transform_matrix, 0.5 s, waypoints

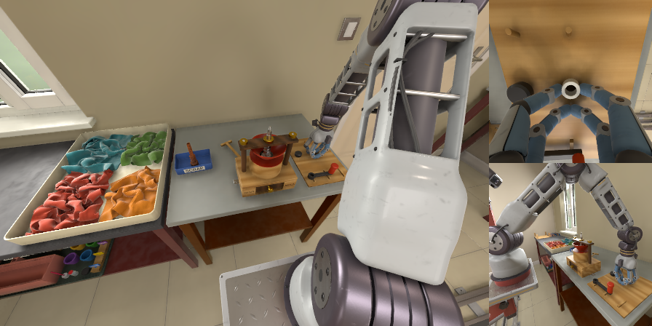R 804 -277 24, 0 0 -100, 0 -100 0, 22, tips 19 -18 146, 18 20 146, -18 6 145, -18 -5 145. Camera 304 174 583, 67 -14 -73, -21 -98 0
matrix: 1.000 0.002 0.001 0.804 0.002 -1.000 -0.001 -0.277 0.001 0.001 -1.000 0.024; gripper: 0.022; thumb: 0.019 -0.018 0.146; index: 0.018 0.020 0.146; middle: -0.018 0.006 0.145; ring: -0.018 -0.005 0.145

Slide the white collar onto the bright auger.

matrix: 1.000 0.003 -0.005 0.793 0.003 -1.000 0.000 -0.243 -0.005 0.000 -1.000 0.159; gripper: 0.007; thumb: 0.019 -0.006 0.142; index: 0.018 0.003 0.140; middle: -0.018 -0.008 0.138; ring: -0.018 0.008 0.138
